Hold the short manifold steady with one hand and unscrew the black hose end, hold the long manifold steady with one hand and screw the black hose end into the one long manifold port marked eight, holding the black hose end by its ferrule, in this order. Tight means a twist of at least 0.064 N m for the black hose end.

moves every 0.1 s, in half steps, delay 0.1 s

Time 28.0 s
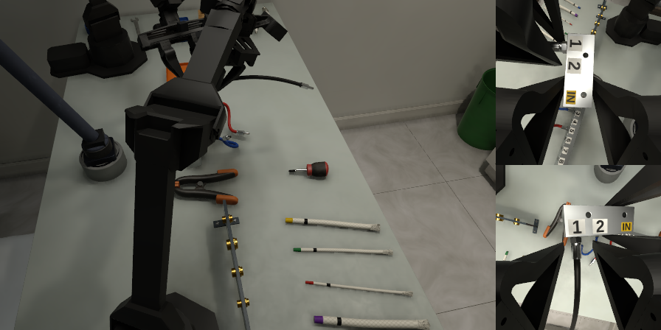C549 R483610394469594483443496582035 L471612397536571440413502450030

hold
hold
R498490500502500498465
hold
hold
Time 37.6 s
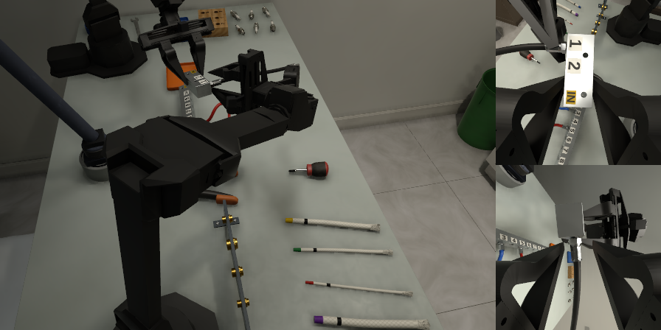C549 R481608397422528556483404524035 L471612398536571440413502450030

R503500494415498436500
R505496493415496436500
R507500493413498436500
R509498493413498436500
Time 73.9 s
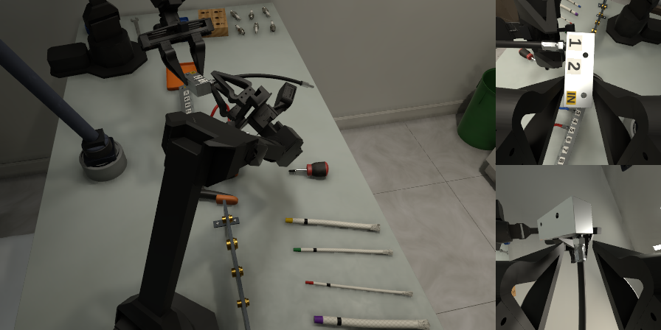C549 R482606398427455552523413457035 L471613398536571440413502450030

R499462494432504442500
R494470495423502437500
R494472497421502435500
R496474496421502433500
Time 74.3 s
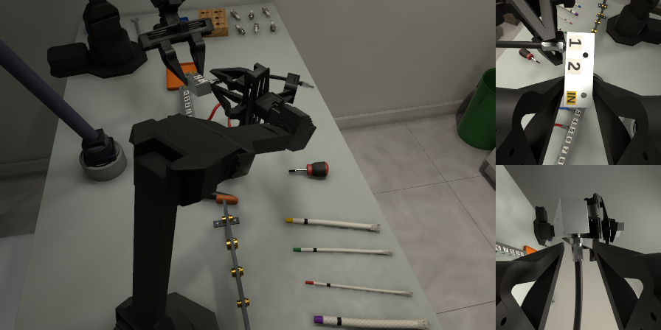C549 R481606398420500560499400499035 L471613398536571440413502450030

R499482494421502435500
R501494492417498436500
R503500492414496438500
R505496491415496436500
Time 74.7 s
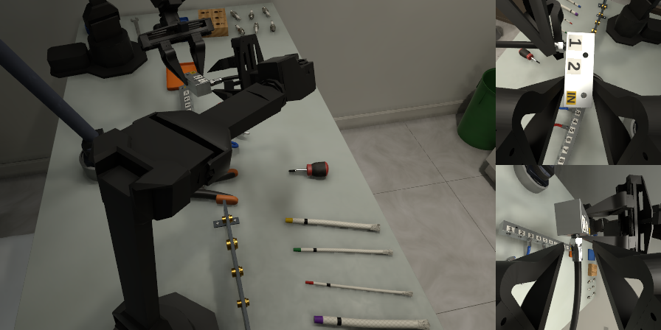C549 R481608397430558542466421551035 L471613398536571440413502450030

R507500493412496438500
R509498493413498436500
R509494493420498441500
R507492495433498450500
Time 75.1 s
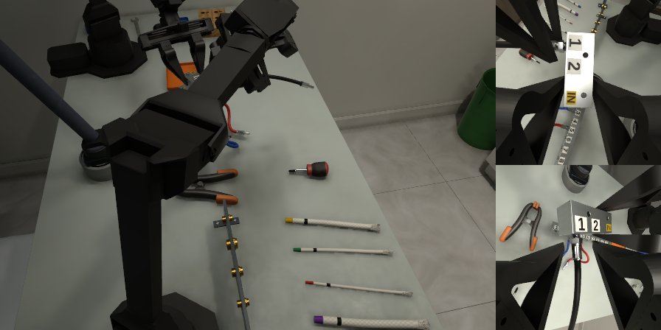C549 R483609395451587509448463577035 L471613398536571440413502450030

R505492494454498465500
R502492496474498479500
hold
hold
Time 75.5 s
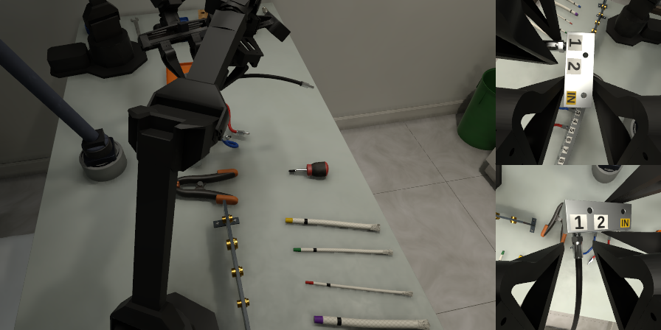C549 R484610395468594485443494582035 L471613398536571440413502450030

R498490502500500498465
hold
hold
hold
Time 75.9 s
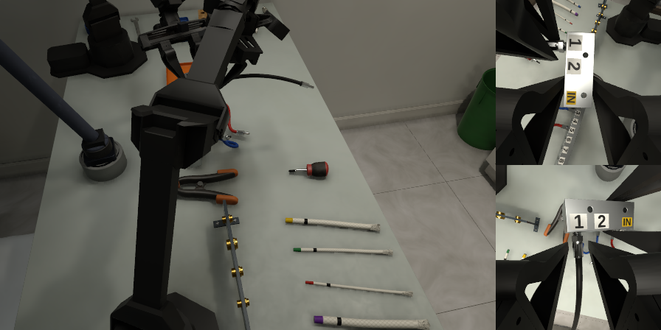C549 R484610395469594483443496582016 L471613398536571440413502450030

hold
hold
R496486500508500501500
R492476499523500511500
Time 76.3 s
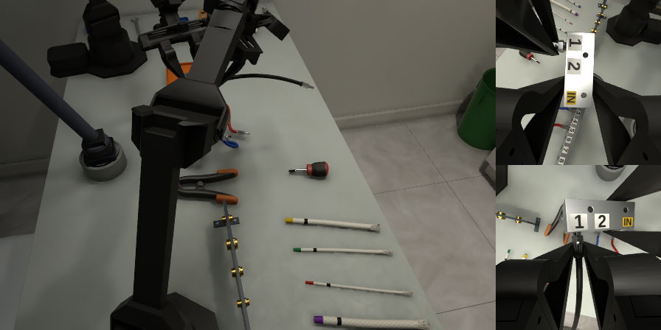C549 R484610395469594483443496582010 L471613398536571440413502450030

R488466497544500523500
R486460498566500536500
R484458502585502546500
R483458504597502551500
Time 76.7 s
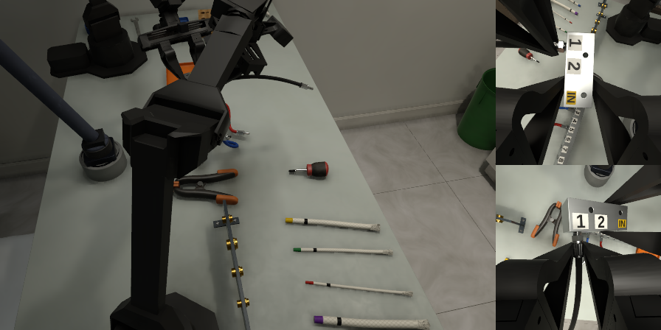C549 R483610395454588505446467577010 L471613398536572440413502450030

R483456506601502554500
R485454506602504556500
R487456507600504556500
R491464507598504559500
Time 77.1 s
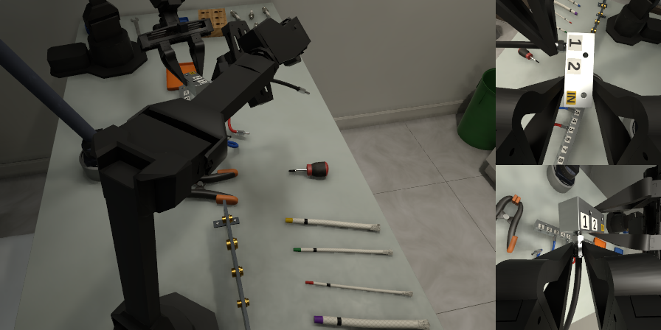C549 R482609396430557543464420548010 L470613398536572440413502450030

R493474507594504561500
R495476506593504563500
R499476506595504563500
R497476506595504563500
